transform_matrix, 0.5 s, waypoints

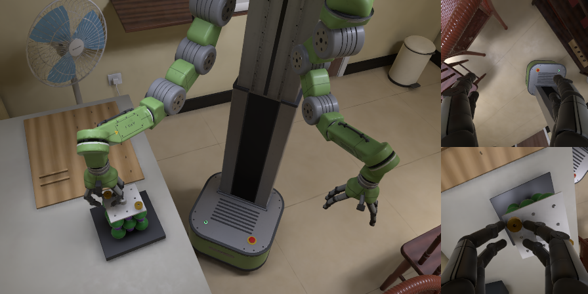R 612 -304 981, 0 0 -100, -46 89 0, 29, tips 19 -22 147, 18 22 147, -18 22 146, -18 -22 146. L 334 411 987, 0 0 -100, 0 -100 0, 126, tips 18 74 147, 18 -74 147, -18 -74 147, -18 74 147. Base. Camera 1144 196 1993, -65 -19 -74, -37 93 8
right matrix: -0.890 -0.457 -0.001 0.612 -0.457 0.890 0.002 -0.304 0.000 0.002 -1.000 0.981; gripper: 0.029; thumb: 0.019 -0.022 0.147; index: 0.018 0.022 0.147; middle: -0.018 0.022 0.146; ring: -0.018 -0.022 0.146
left matrix: 1.000 -0.001 -0.002 0.334 -0.001 -1.000 0.001 0.411 -0.002 -0.001 -1.000 0.987; gripper: 0.126; thumb: 0.018 0.074 0.147; index: 0.018 -0.074 0.147; middle: -0.018 -0.074 0.147; ring: -0.018 0.074 0.147
base: 0.000 0.000 0.000

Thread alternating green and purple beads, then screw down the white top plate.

right matrix: -0.837 -0.547 -0.002 0.611 -0.547 0.837 0.002 -0.302 0.001 0.003 -1.000 0.979; gripper: 0.008; thumb: 0.019 -0.018 0.146; index: 0.018 0.018 0.146; middle: -0.018 0.014 0.147; ring: -0.018 -0.014 0.147
left matrix: 1.000 -0.001 -0.002 0.334 -0.001 -1.000 0.000 0.411 -0.002 0.000 -1.000 0.987
